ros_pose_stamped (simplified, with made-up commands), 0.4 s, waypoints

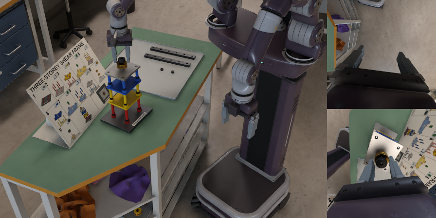R 471 -361 1086, 0 0 -100, 74 -68 0, 41. L 461 214 1075, 0 0 -100, 0 100 0, 94. Base. Camera 1354 778 2031, -53 -55 -65, -70 71 -2
right_pose: {position: {x: 0.4714, y: -0.3614, z: 1.0860}, orientation: {x: 0.915, y: 0.402, z: -0.001, w: 0.001}}
right_gripper: {position: 0.0413}
left_pose: {position: {x: 0.4614, y: 0.2135, z: 1.0750}, orientation: {x: 0.000, y: -1.000, z: -0.001, w: 0.001}}
left_gripper: {position: 0.0940}
base: {forward: 0.0000, left: 0.0000, turn_left: 0.000}

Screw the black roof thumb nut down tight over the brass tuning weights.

right_pose: {position: {x: 0.4726, y: -0.3618, z: 1.0863}, orientation: {x: 0.651, y: 0.759, z: -0.001, w: 0.001}}
left_pose: {position: {x: 0.4614, y: 0.2136, z: 1.0749}, orientation: {x: 0.000, y: -1.000, z: 0.000, w: 0.001}}
